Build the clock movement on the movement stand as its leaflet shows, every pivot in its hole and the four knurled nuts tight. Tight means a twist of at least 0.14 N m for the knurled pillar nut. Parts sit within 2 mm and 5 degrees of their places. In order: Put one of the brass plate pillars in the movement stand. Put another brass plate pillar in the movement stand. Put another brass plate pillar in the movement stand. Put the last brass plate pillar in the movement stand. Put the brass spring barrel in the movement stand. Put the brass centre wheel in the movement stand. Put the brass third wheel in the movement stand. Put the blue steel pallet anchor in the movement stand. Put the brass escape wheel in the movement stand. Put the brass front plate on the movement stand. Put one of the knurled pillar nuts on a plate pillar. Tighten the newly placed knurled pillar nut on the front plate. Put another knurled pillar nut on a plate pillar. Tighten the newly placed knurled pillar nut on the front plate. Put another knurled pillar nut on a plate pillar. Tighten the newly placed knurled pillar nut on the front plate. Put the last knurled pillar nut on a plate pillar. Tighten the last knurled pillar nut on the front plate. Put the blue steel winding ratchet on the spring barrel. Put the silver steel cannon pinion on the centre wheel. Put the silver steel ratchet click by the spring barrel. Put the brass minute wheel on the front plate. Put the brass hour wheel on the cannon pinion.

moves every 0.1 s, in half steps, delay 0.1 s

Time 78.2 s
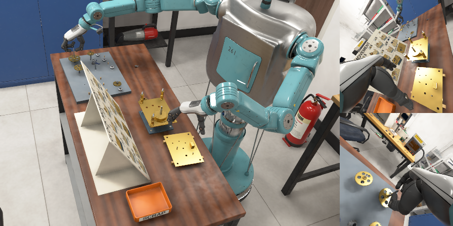C543 R413746595496600498408495460007t518531607i518563608m506543574e502691637 L543719463500600500593500462096t515512623i521394624m504394625e622706468

Rt500505500i500495500
hold
Ri501495500
Rt500502500i501495500
Ri501495500
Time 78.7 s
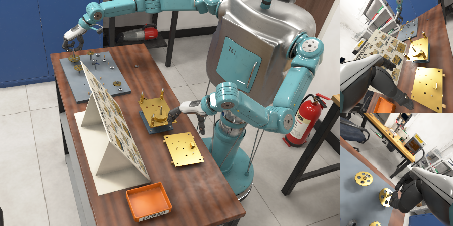C543 R413746595496600498408495460000t518536607i519556608m506543574e502691637 L543719463500600500593500462096t515512623i521394624m504394625e622706468

Rt500501500i500495500
Rt500502500i500496500
Rt500500499i500499499
R500502500t500502497i500497497m500500497
